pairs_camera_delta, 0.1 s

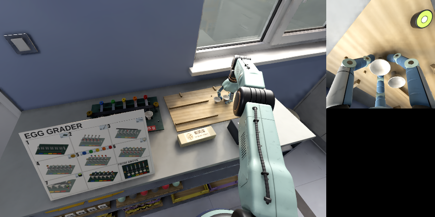R 386 -58 965, 0 67 75, -83 41 -37, 34, tips 0 -24 147, 22 13 147, -22 12 147. Base. Head -15 48. Camera 704, 0 -67 -74

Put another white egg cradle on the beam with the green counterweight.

position x=+0 y=+0 z=+0 rotation rx=+0.1 ry=+0.0 rz=+0.0 grip=-18 thumb thumb_x=+0 thumb_y=+8 thumb_z=+0 index index_x=-7 index_y=-4 index_z=+0 middle middle_x=+7 middle_y=-4 middle_z=+0 | base forward=+0 left=+0 turn_left=+0.0
